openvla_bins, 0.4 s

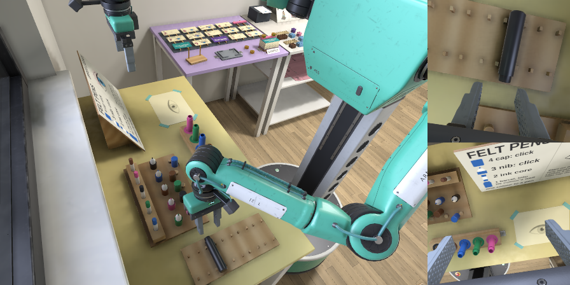R -250 -243 742, -8 68 72, -46 -67 58, 110. L -14 225 712, 3 84 54, -87 29 -40, 40. Base. Camera 733, 8 -69 -72

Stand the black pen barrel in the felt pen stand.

128 128 128 128 128 128 255 126 135 121 116 138 123 94 128 128 128
